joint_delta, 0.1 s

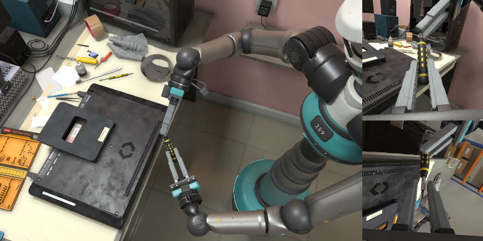R joints -4 50 12 118 78 -64 46, 427 -243 218, 61 52 -59, 24 59 77, 16. L joints 35 -2 -30 53 -75 71 -83, 429 -177 170, -10 -99 -4, -98 9 20, 15. Torso joints 277. Camera 560 174 1102, -20 -42 -88, -90 43 -1

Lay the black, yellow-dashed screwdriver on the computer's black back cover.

R428446519587340568575500 L500500499502499499501485
